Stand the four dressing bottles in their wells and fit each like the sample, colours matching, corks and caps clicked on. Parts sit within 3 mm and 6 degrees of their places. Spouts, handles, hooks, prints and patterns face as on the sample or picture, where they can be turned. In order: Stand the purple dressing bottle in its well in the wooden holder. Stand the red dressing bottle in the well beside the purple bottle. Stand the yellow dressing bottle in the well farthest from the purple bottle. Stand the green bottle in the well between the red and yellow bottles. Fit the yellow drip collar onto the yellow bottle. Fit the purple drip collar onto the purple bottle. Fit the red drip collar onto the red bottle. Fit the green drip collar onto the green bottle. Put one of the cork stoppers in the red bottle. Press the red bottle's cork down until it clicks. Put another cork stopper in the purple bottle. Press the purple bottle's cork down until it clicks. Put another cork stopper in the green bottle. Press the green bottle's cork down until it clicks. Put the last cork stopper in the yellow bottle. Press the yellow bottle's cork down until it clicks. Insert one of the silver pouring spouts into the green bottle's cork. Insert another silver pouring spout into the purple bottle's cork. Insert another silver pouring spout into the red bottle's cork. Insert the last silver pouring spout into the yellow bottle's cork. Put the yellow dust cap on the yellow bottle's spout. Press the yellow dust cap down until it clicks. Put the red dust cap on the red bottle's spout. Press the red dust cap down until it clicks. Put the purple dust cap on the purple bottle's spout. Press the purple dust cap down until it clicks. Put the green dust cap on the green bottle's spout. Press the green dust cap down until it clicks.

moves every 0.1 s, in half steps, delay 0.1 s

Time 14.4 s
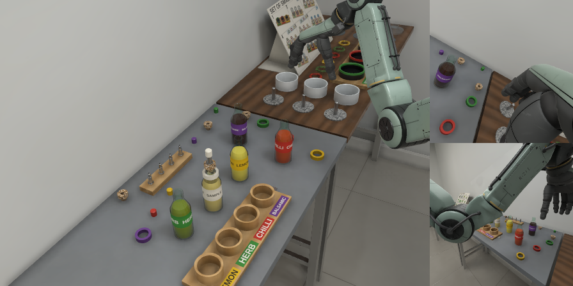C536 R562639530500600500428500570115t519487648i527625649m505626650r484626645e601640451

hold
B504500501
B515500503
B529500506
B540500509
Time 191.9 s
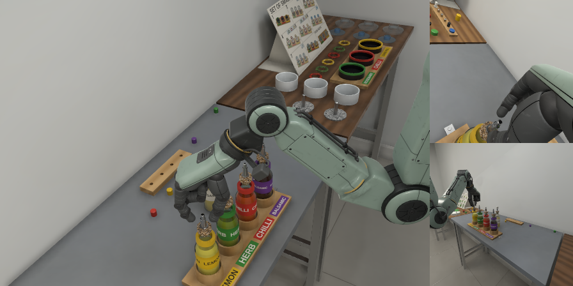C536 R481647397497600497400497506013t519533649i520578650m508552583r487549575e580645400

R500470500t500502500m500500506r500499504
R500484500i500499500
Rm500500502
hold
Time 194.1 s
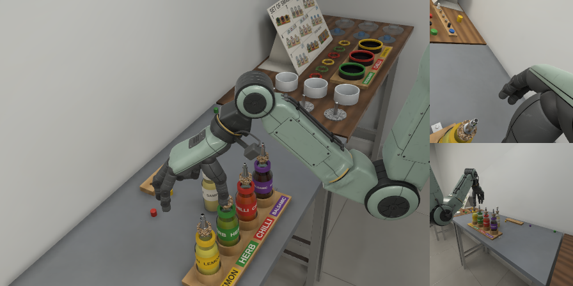C536 R477648407498600496400498497095t520501649i530614650m508616650r487548579e575644403

R472534571503476500500t500511500i501490500m500489500
R470532569503476500500t500511500i501490500m501489500
R472534568504476499500t500510500i500490500m501490500
R472534568504474499500t500509500i500489500m500489500
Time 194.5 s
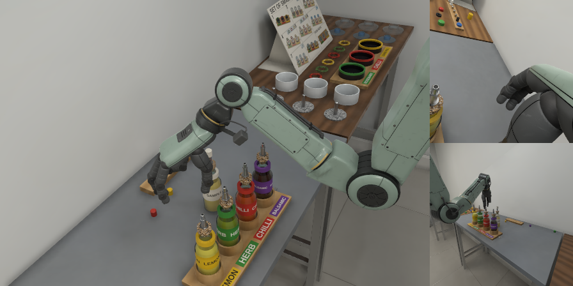C536 R471656423499600497402499479068t519514649i531602650m508602650r487548579e569643409

R470534569503472500500t500508500i500489500m500489500
R470534569503472500500t500499500i500499500m500499500
R473536570503474500500t500504499i500497499m500498499r500500499
R472536568503474500500t500500499i500497500m500497500r500500501
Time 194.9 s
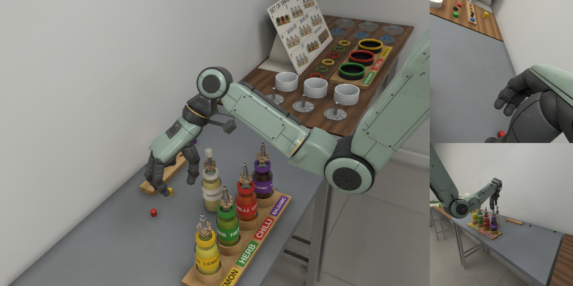C536 R463665440500600499410500456050t519522649i531591650m508591650r487548579e557637421

R472536568500472500500t500504500i500495500
R474538567500474500500t500500501i500501500m500501500r500500501
R476538563501476502500t500506500i500498500m500499500r500500498
R477538558501478502500t500500501i500499500r500500499
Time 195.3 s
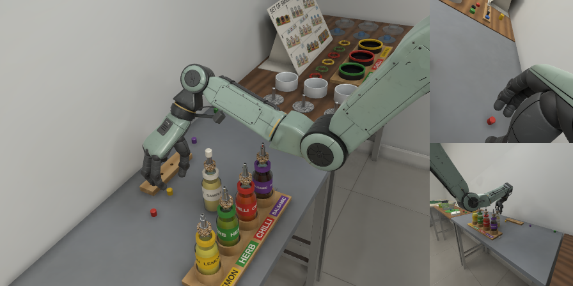C536 R458672454501600499419500441043t519525649i531587650m508588650r487548580e549631430

R478538549503482500500t500502500
R483538541503486500500t500499500m500499500r500500501
R485538537501486502500
R489536530500488500500t500499500
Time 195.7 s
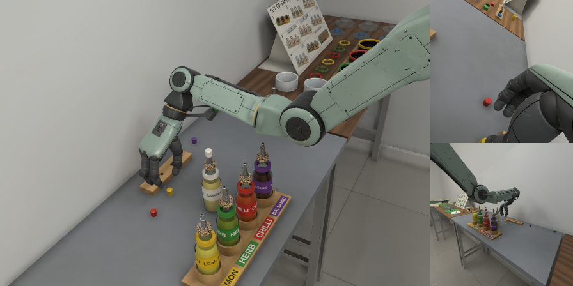C536 R453681465500600500429500430040t519527649i531586650m508587650r487548579e540622439

R494534519500492500500
R497524509501494502500
hold
R502500499
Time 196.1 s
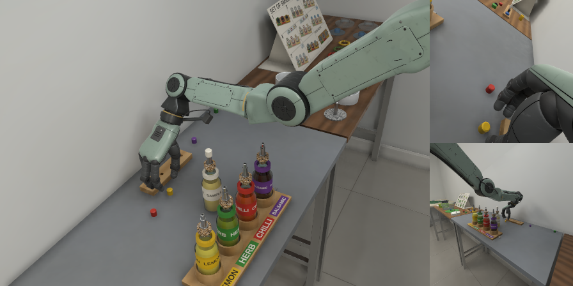C536 R451688470500600499435500424041t519526649i531586650m508587650r487548580e534613445

hold
hold
hold
R503510498t500503500i500497500m500497500
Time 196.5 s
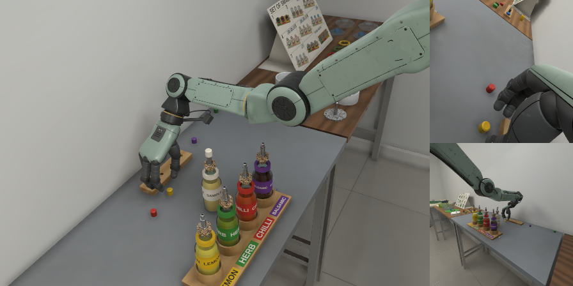C536 R451688470500600500435500424041t519526649i531586650m508587650r487548580e534614445

R507520493t500506500i500495500m500495500
R507526493i500495500m500495500
R505526497t500505500i500495500m500495500
R504522499t500505500i500495500m500495500
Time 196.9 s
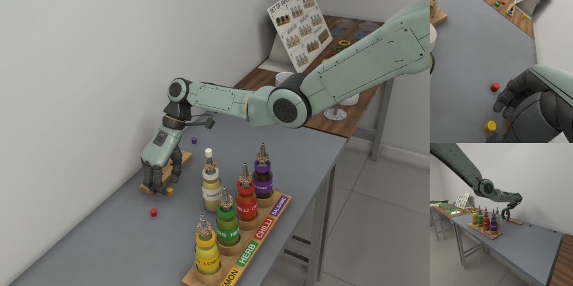C536 R453693469500600500435500424031t520532649i531581650m508582650r487548580e535615445

R502516499t500505500i500495500m500495500
R500510500t500504500i500495500m500495500
R500506500t500505500i500495500m500495500
Rt500505500i500495500m500495500
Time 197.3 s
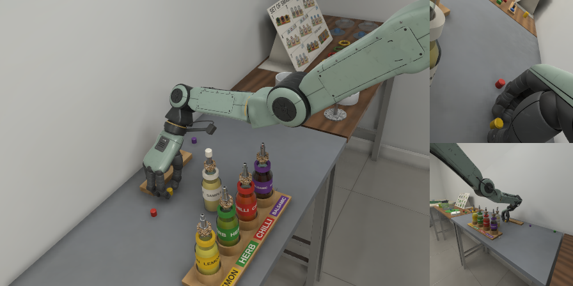C536 R453696469500600500435500424020t520537649i531576650m508576650r487548580e535614445

Rt500505500i500495500m500495500
Rt500505500i500495500m500495500
Rt500503500i500494500m500495500
Rt500503498i499498499m500499499
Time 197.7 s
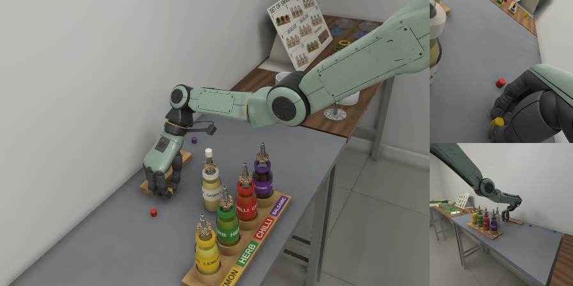C536 R453696469500600500435500424010t520541649i531570650m508571650r487548580e535614445

Rt500508497i499497498m500498498r500500498
Rt501514496i499496498m499496498r500500496
Rt501514496i499495498m499495498
Rt502512496i499494498r500500496
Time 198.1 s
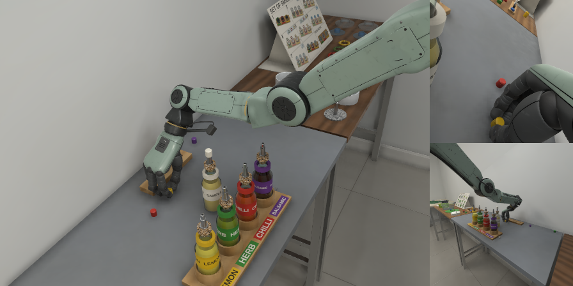C536 R453696469500600500435500424008t519543648i531569650m508570650r487549578e535614445

R500494500i498493498m500494498r500500497
R499488498t502510497r500500497
R503476493500504500500m500494497r500501497
R508462487500506500500
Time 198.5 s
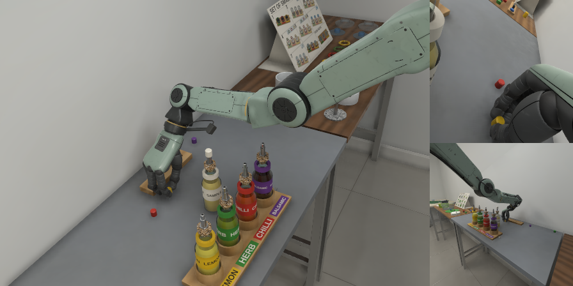C536 R453694468500600500434500425006t520544648i531570650m508569650r487549573e536616444

R511456478500508500500t501511497r500501497
R514454471499510498500
R517454469499510498500m500496498r500501497
R516452464500510500500
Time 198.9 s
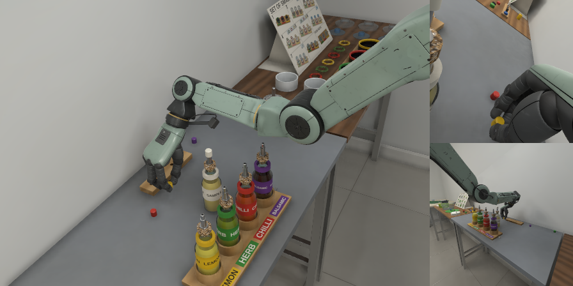C536 R456684463500600500429500429006t520543648i531570650m508569649r487550569e544625437

R519446457500514500500
R523442452499516498500r500501499
R524438447499518498500
R525436441499520498500
